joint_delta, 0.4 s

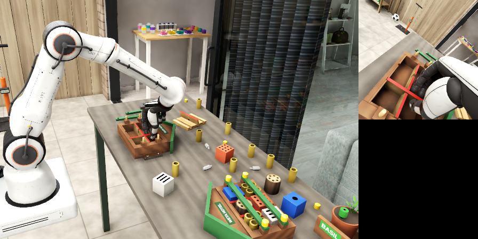R joints 2 19 106 23 79 -137, 546 134 55, -2 6 -100, 0 100 6, 15, tips 21 48 177, 33 85 178, 9 84 178, -14 58 90, -31 55 80. Torso joints 453. Base. Camera 86 -987 720, 42 79 -44, 89 -45 4

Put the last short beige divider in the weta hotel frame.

R499491490488517509515t500492500i500508500m500508500r500499504l500499503 B500500500
